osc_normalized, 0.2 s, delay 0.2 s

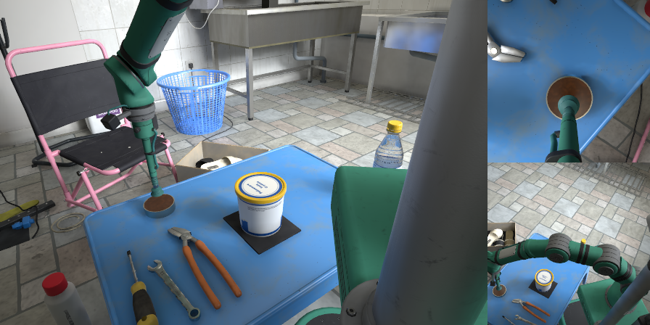R 384 596 452, 0 0 -100, 0 100 0, 40. Camera -199 246 889, 86 18 -49, 18 -98 -4

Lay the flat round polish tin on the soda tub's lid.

[0.004, -0.001, -0.072, 0.000, 0.000, 0.000, -1.00]
